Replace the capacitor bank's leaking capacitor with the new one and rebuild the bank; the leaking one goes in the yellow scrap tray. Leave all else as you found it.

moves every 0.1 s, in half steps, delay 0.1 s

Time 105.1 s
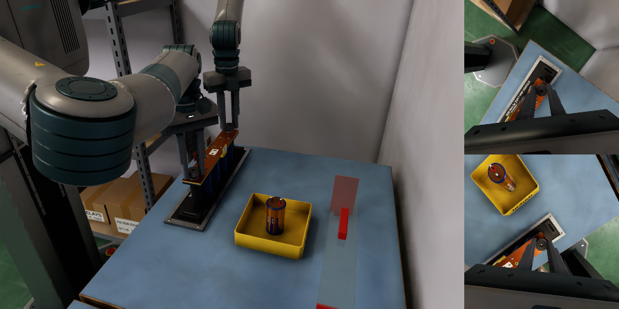C531 R470611414500600500409500458029e454538330 L491611474500600500592500538027e492500547

hold
hold
hold
R496500499500498500511 L498500498498500500513
hold
R498500500 L498500500
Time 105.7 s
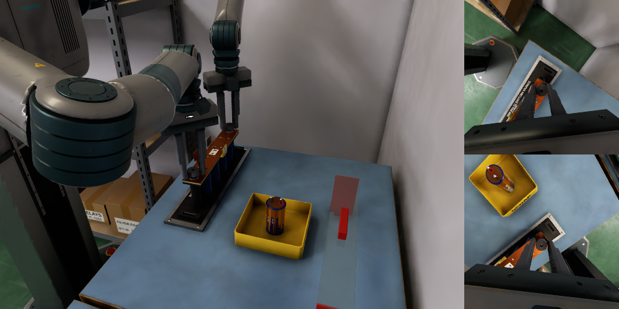C531 R470611414500600500408500460040e454538330 L491611474500600500593500537040e492500547

hold
R498498500500478500500 L498498500500478498500
R498498500500438500500 L498498498500438500500e502504498
R498498500500398500500 L496498497500396500500e496540514
R498498500500370500500e510466501 L498498498500370500500e490572531
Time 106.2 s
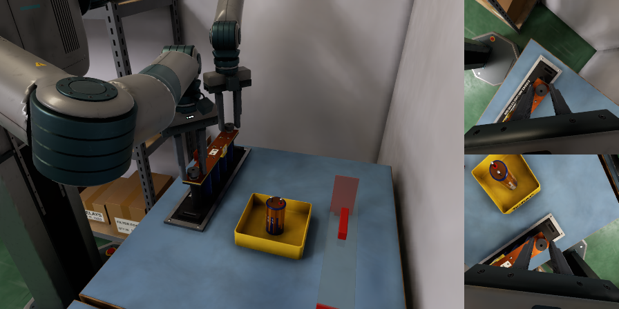C531 R470611414500600500414500449040e454538330 L491611474500600500588500547040e492501548

R498500500500358500500 L496500501500358500500
R498496500500354500500e510458501 L500498502500354500500
R498498500500354500500 L498500502500352500500
R498498498500352500500 L498498500500352500500
R498498498500352500500e508468503 L498498498500352500500
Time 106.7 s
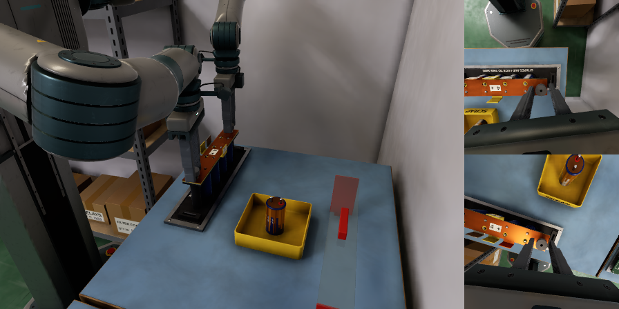C531 R470611414500600500494500400040e457530331 L491611474500600500510500600040e490512553

R498500500500352500500 L498498498500352500500
R498498500500352500500e509464507 L498498500500352500500
R496498499500352500500 L498498500500352500500
R498498500500352500500 L496498499500352500500e497518504
R498498500500352500500 L498498500500352500500
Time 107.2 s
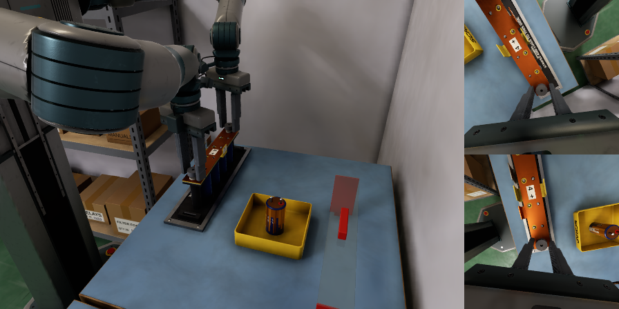C531 R470611414500600500584500446040e458523332 L491611474500600500418500557040e489517555

R498498498500352500500e507468509 L498498498500352500500
R498498498500352500500 L498498498500352500500
R498498498500352500500 L498500500500352500500
R496498499500352500500e507470509 L496500499500352500500e498520500
R496498499500352500500 L496498499500352500500
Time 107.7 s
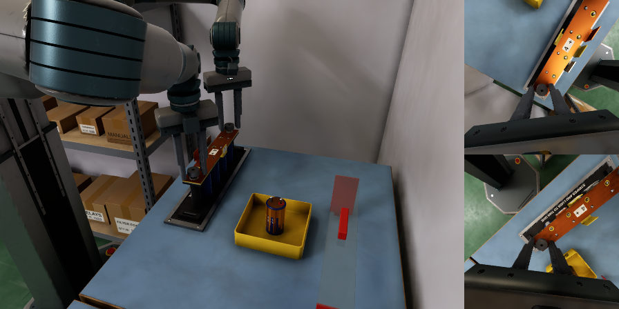C531 R470611414500600500583500556040e460516334 L491611474500600500415500448040e488522556

R498498500500352500500 L496498499500352500500
R498498500500352500500e506470513 L498498500500352500500
R498498500500352500500 L498498500500352500500
R498500500498352500500 L498498500500352500500e496522501
R498498498498354500500 L498498500500352500500
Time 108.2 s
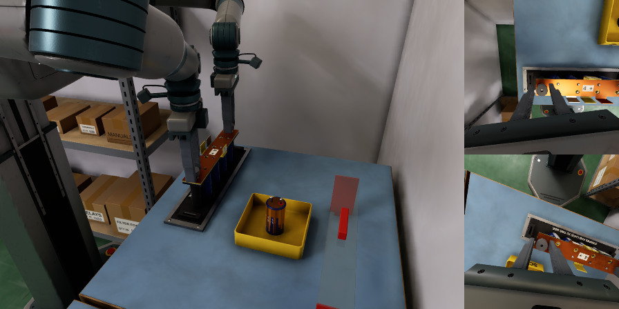C531 R470611414500600501503499600040e461511336 L491611474500600500493500400040e487526557

R498498500500356500500 L498498498498356500500e496516501
R498498500500370500500 L498498498498372500500
R498498500500396500500 L498498498500396500500
R498500498500430500460 L498498500500430500460
R498498498500462500500 L498498500500460500500
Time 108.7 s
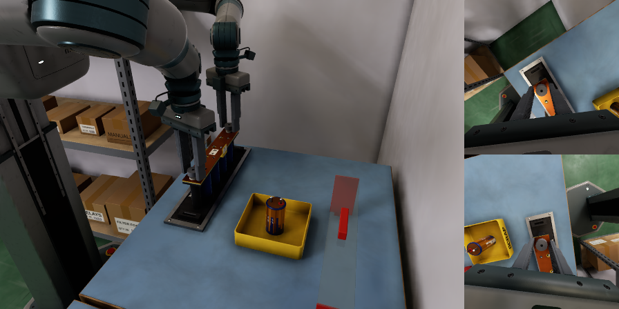C531 R470611414500600500420500559040e462506338 L491611474500600500578500437040e486530558

hold
hold
hold
hold
hold
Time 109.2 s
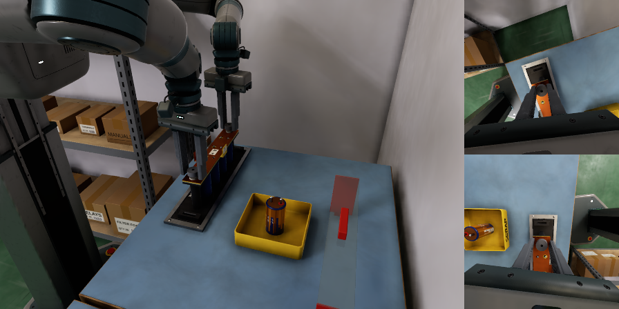C531 R470611414500600500411500545031e462505338 L491611474500600500588500452027e486531558

hold
R498500500500524498500e500502500 L498498498500526498500
R498500500500568498500 L498498498500570498500
R498500500500610500500 L498498500500610500500e507480493
R498500500500634500500 L498498500500634500500
